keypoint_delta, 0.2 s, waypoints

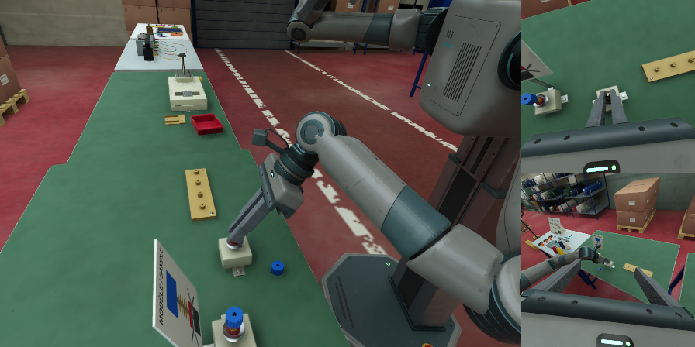R 153 30 775, -46 53 -72, -67 33 67, 128. L -23 425 432, -54 84 -8, -15 0 99, 12. Camera 496, 3 54 84, 100 -6 0

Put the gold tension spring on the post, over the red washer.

R500500500500500500500500500 L500499500496500531505500468
